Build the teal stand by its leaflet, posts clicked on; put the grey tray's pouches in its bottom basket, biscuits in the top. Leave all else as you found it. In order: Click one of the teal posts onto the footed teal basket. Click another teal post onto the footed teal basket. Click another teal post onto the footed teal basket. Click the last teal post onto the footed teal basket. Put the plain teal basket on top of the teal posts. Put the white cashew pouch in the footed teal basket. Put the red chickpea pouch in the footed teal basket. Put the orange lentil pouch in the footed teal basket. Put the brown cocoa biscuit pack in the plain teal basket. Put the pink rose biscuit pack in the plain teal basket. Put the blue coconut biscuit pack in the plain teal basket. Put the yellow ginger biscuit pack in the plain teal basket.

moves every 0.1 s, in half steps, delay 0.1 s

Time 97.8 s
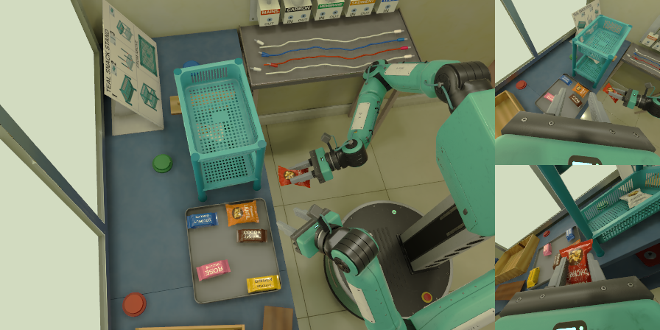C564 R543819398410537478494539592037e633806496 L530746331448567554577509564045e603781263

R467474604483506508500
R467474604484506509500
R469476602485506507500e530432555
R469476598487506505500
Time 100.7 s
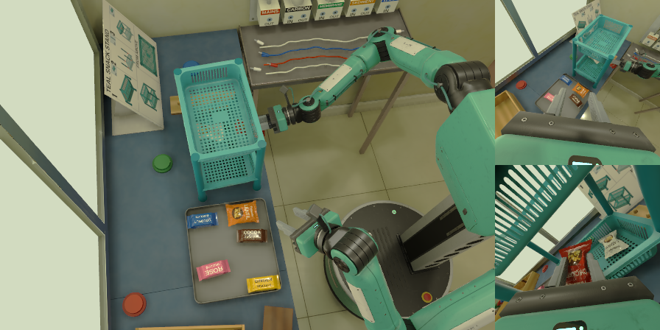C564 R504814433405522479494554584037e625794503 L530746332448567553577509564045e603781263

R412520469480506494500
R413526467478508490500
R417534465486508485500
R427544462498504482500
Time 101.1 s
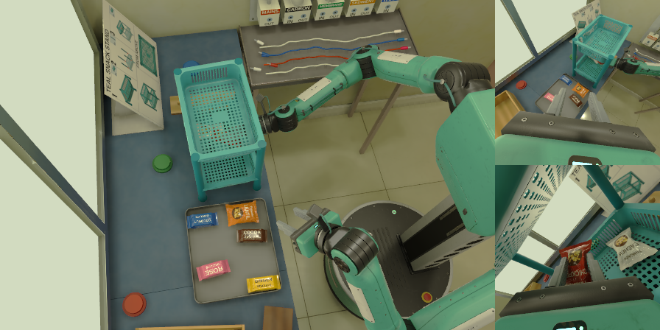C564 R482821426405525481502565576037e611800490 L530746332448567553577509564045e603781263

R447544464514500480500
R469542471525496481500
R487534477530492484500
R498530479531490487500
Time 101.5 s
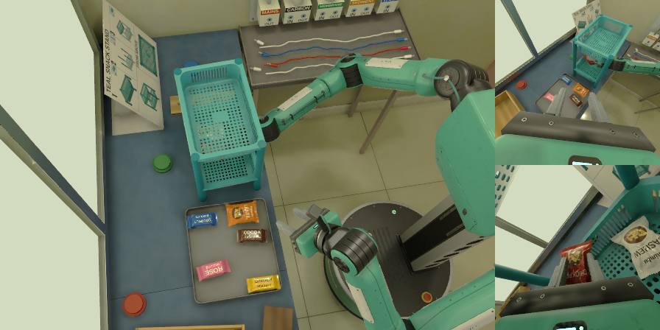C564 R474829420409538483508555583037e598795484 L530746331448567553577509564045e603781263

R505526479531488487500
R509524480531486487500
R514522480531486487500
R518522478528484488500
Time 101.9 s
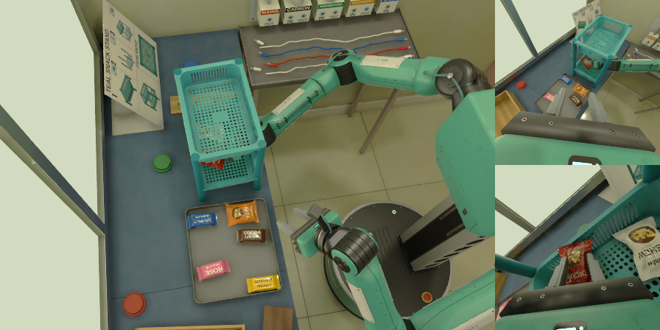C564 R474835416414549485504534594037e591790483 L530746331448567553577509564045e603781263

R520522475526484487500
R520522475526482487500
R514522476523480487500
R506520477522480489500
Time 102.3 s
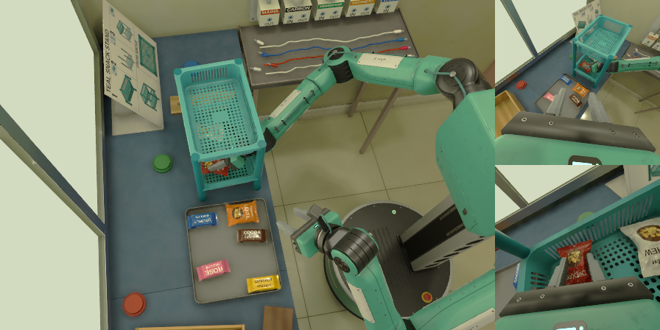C564 R478840411421560486494516599037e587785481 L530746331448567553577509564045e603781263

R500516483517484490500
R501512488512488494536
R501504496507494497500
hold
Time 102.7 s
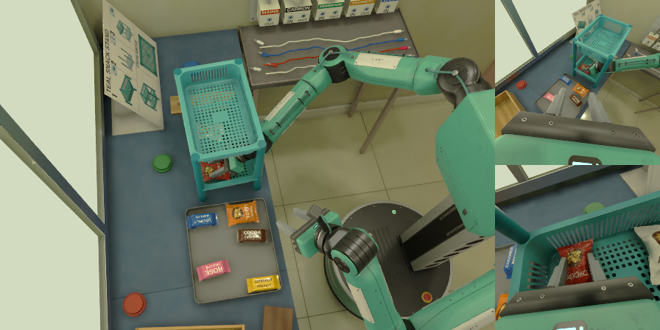C564 R478844408427566485484505599072e583782479 L530746331448567553577509564045e603781263

hold
R504498498
hold
hold
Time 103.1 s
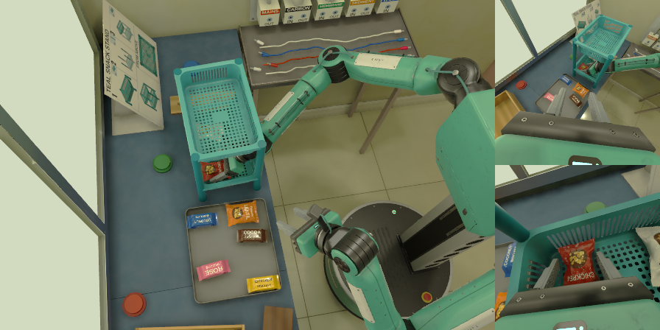C564 R478844408427566485484505599073e583782479 L530746331448567553577509564045e603781263

hold
hold
hold
hold
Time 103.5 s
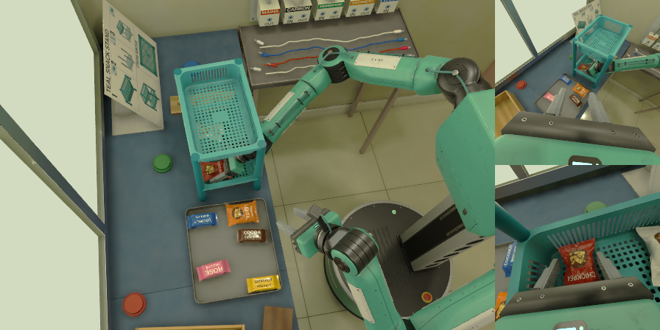C564 R478844408427566485484505599073e583782479 L530746331448567553577509564045e603781263

hold
hold
hold
hold
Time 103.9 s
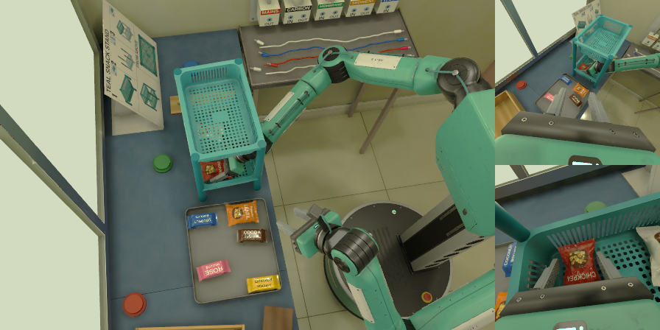C564 R478844408427566485484505599073e583782479 L530746331448567553577509564045e603781263

hold
hold
hold
R503492502496504502500
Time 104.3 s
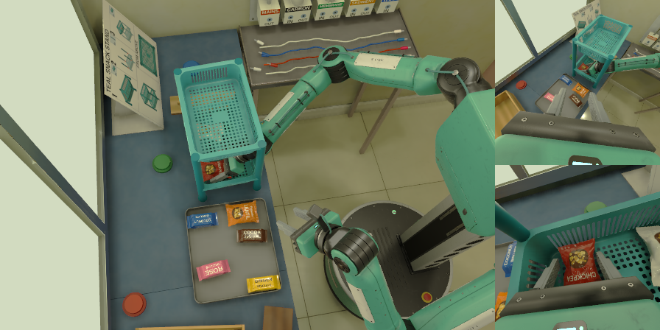C564 R478844408427566485484505599073e583782479 L530746331448567553577509564045e603781263

R504484508489510505500
R504478515484516509500
R504472519478520511500
R494472523475520512500
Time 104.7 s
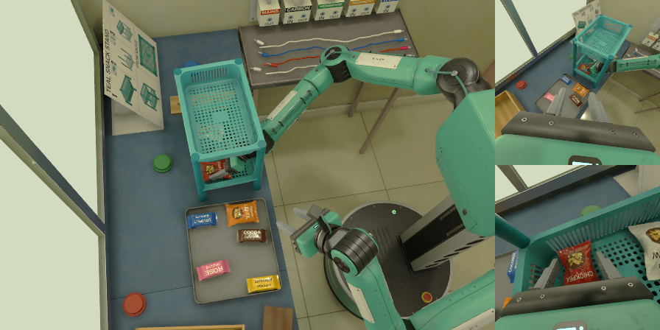C564 R478840411422561486494515599073e587785482 L530746331448567553577509564045e603781263

R486472524473518515500
R482472522473518515500
R487472523470516516500
R491468520468516515500
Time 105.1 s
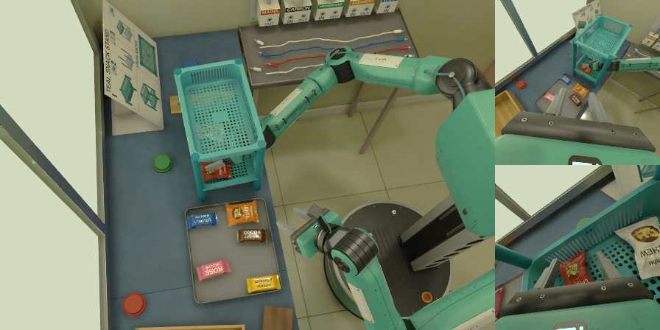C564 R475835416414550485504535594073e592790483 L530746331448567553577509564045e603781263

R496468519469514513500
R504466519469512513500
R511464522468510515500
R528454526469508517500e556538514
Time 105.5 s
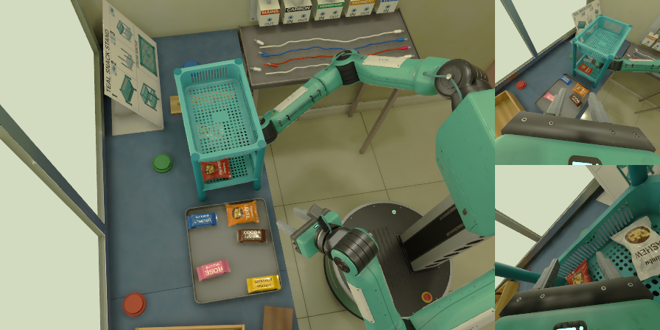C564 R475828420409538483508556582073e599795485 L530746331448567553577509564045e603781263

R546448532474506521500
R570448536491500520500
R586454537508494520500
R595462534520492516500
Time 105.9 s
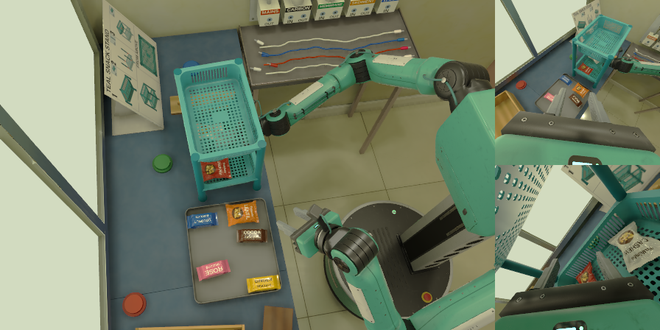C564 R488818428405523480500564577073e615798494 L530746332448567554577509564045e603781263

R599472529525492510500
R602476529518494505500
R603478527507498500500
R607480525498500496500
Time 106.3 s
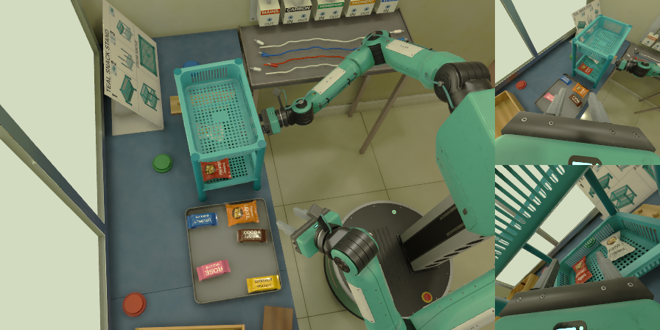C564 R509813434405522479494554584073e629789508 L530746332448567554577509564045e603781263

R603484520492500494495
R599494500497500491500
R589504474506498487500
R568514437516494484500
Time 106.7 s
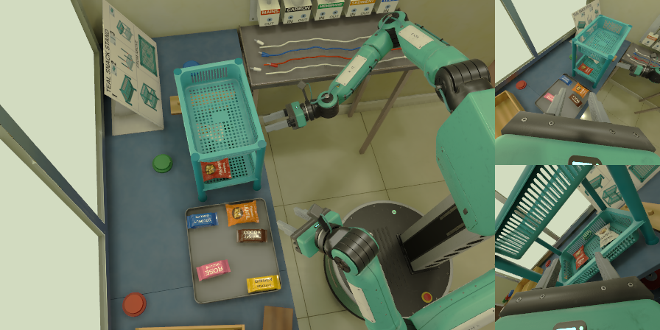C564 R529812435406527478497556583068e638779517 L530746332448567553577509564045e603781263

R546524408520490482500
R535526396522490481500
R536526391524490480500
R538524392522490479500
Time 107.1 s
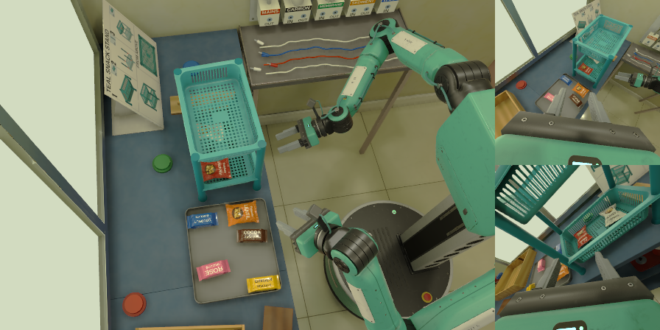C564 R537817415412543478498543590068e629789509 L530746331448567553577509564045e603781263

R538524392522488479500
R531526395522488479500
R521526395525488478500e435568397
R499524402526488477500
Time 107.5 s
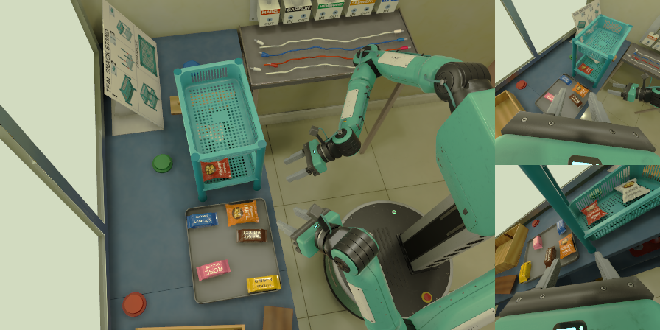C564 R542823392422559480496527596068e616804490 L530746332448567553577509564045e603781263

R476522411526488477500
R445522428524488475500
R422520444524490475500
R413514460522490479500
